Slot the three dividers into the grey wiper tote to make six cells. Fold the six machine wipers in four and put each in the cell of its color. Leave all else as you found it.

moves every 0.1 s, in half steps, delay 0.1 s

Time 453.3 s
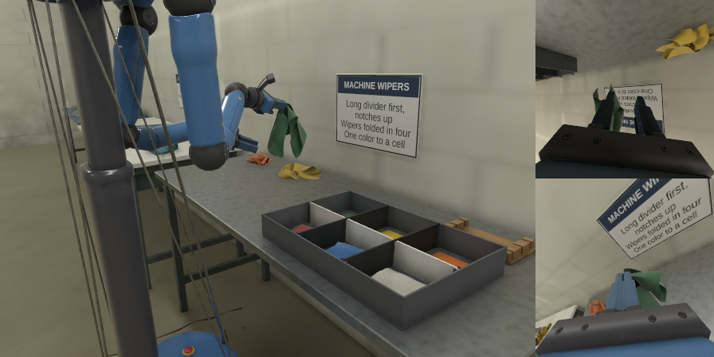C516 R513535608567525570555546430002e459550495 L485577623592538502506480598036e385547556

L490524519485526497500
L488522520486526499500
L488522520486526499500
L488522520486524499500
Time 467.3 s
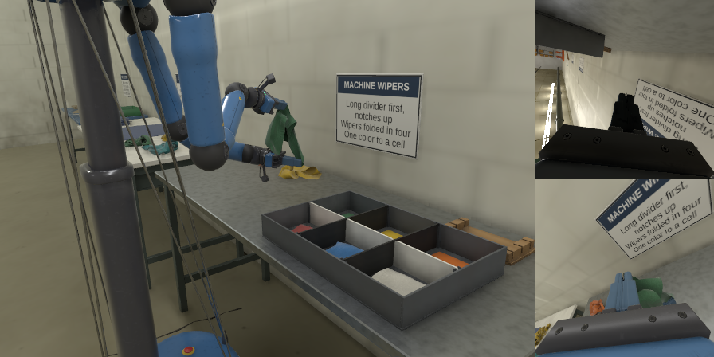C516 R513536608567526569555546430003e459550495 L528590609590510459542500591002e418548591

hold
hold
hold
hold
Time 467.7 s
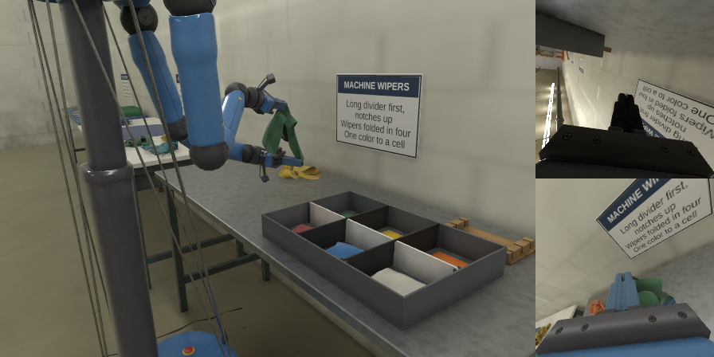C516 R513535608567526569555546430003e459550495 L528590609590510459542500591002e418548591

hold
hold
hold
hold
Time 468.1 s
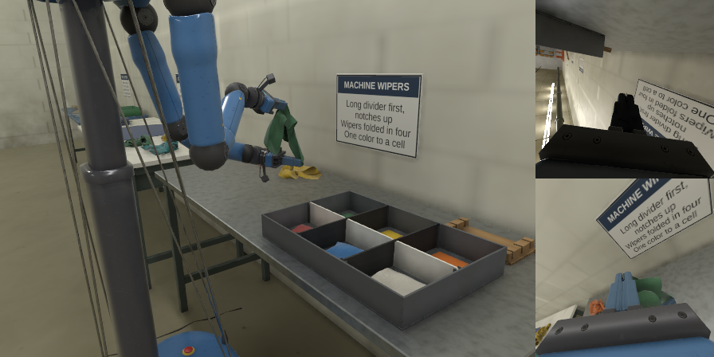C516 R513535608567526569555546430003e459550495 L528590609590510459542500591002e418548591

hold
hold
hold
hold
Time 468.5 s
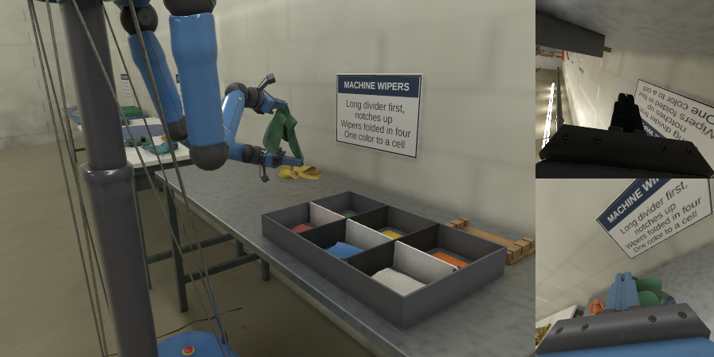C516 R513535608567526569555546430003e459550495 L528590609590510459542500591002e418548591

hold
hold
hold
hold
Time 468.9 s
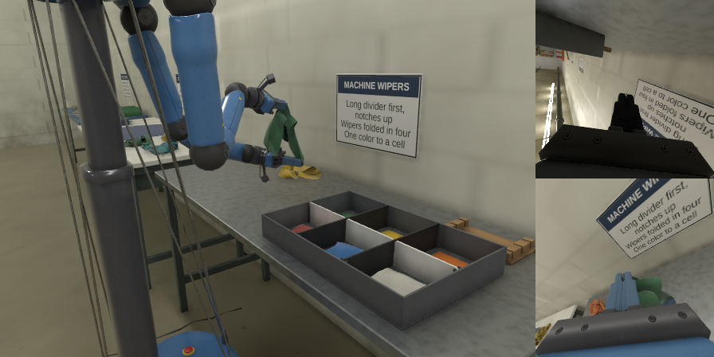C516 R513535608567526569555546430003e459550495 L528590609590510459542500591002e418548591

hold
hold
hold
hold
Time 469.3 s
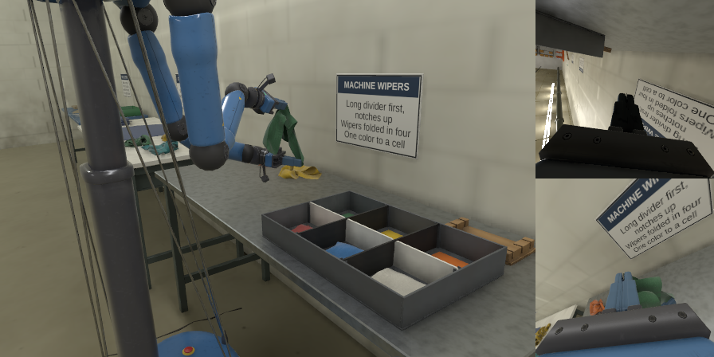C516 R513535608567526569555546430003e459550495 L528590609590510459542500591002e418548591

hold
hold
R502498499505502503500 L498498504507498502500
R502498496508504509500 L493494511517498505500
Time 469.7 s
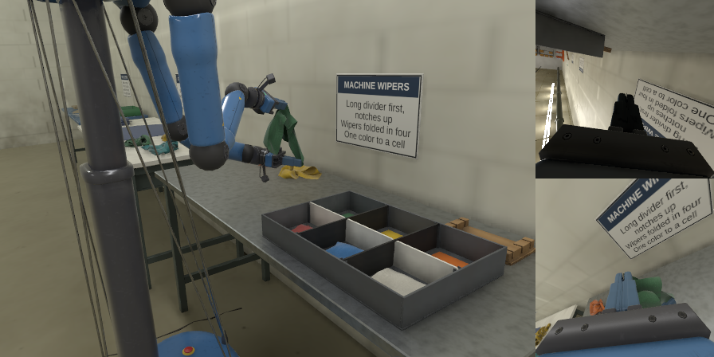C516 R513535608567526569555546430003e459550495 L528590609591511459541500591002e417548590

R502498493510508515500 L487488516523498507500
R504498492514510520500 L482484519529496507500
R505500491515510521500 L480482524532494508500
R506502488515510521500 L480480526535494508500
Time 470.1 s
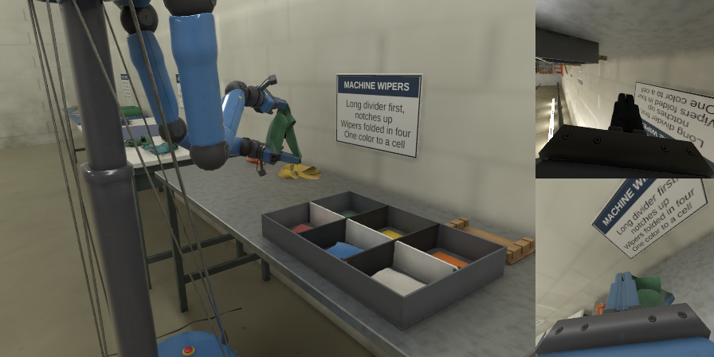C516 R514535607568528568544559432003e459550495 L525588613591523464540484590002e411550586

R507504487515512521500 L480480526535496508500
R510504487515512521500 L480480526533496509500
R510504487515510521500 L479478528532496508500
R511508486515510521500 L476476530532494508500
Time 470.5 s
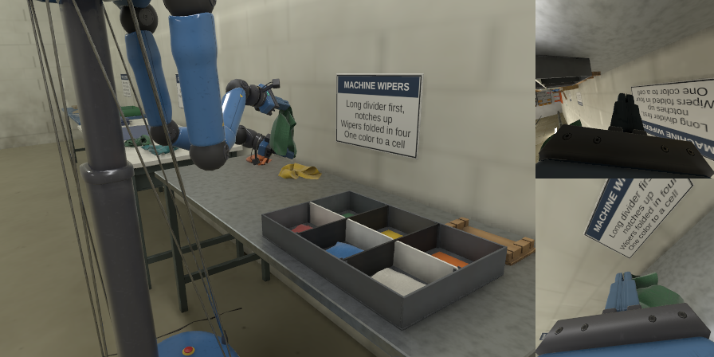C516 R515536604569531565527572437003e459550494 L520583619590537475538464585002e406550583

R512510483515512521500 L474472531533494509500
R512510483514512520500 L473470530533496509500
R513514484514510520500 L474468529533496506500
R514518486515510521500 L474466529533496506500
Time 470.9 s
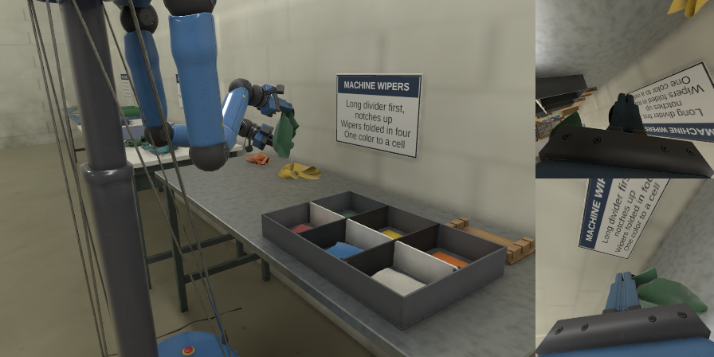C516 R518538601569535563510582444003e459550493 L514577626588547489538446575002e402551579

R513520487515512521500 L476462527533496509500
R514524489515512521500 L475458526533496509500
R514526491515510521500 L476458522532494508500
R511526494515510521500 L477458519532494508500
